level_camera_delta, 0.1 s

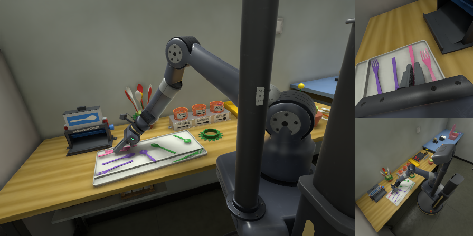R -324 440 716, -77 61 -20, -26 0 97, 7. Base. Camera 468, -4 39 92, 100 9 0

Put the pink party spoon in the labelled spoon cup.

R524474511501510494498 B500500500
